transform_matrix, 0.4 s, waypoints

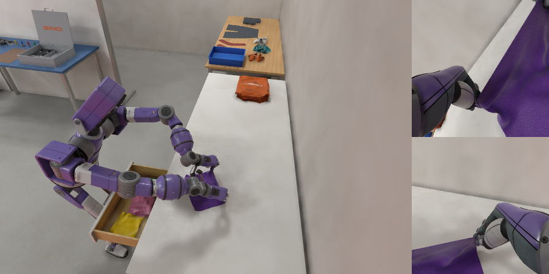R 770 31 890, 12 47 -87, 99 -2 13, 0, tips 15 43 124, 22 49 125, 7 49 126, -13 47 122. L 671 215 878, 4 47 -88, -90 -36 -24, 0, tips 2 -55 118, 20 -39 121, 9 -58 129, -12 -47 122. Base. Camera 869 -733 1956, -19 73 -66, 96 27 2
right matrix: -0.044 0.992 0.118 0.770 0.882 -0.017 0.471 0.031 0.469 0.125 -0.874 0.890; gripper: 0.000; thumb: 0.015 0.043 0.124; index: 0.022 0.049 0.125; middle: 0.007 0.049 0.126; ring: -0.013 0.047 0.122
left matrix: 0.427 -0.903 0.045 0.671 -0.808 -0.359 0.468 0.215 -0.406 -0.236 -0.883 0.878; gripper: 0.000; thumb: 0.002 -0.055 0.118; index: 0.020 -0.039 0.121; middle: 0.009 -0.058 0.129; ring: -0.012 -0.047 0.122
base: 0.000 0.000 0.000

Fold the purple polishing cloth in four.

right matrix: -0.060 0.996 0.067 0.753 0.896 0.024 0.443 0.020 0.440 0.087 -0.894 0.891; thumb: 0.020 0.078 0.104; index: 0.019 0.026 0.114; middle: 0.005 0.037 0.119; ring: -0.013 0.048 0.122
left matrix: 0.429 -0.902 0.039 0.647 -0.807 -0.364 0.465 0.200 -0.406 -0.231 -0.884 0.885; thumb: 0.019 -0.079 0.105; index: 0.019 -0.028 0.114; middle: 0.005 -0.038 0.119
base: 0.000 0.001 0.000
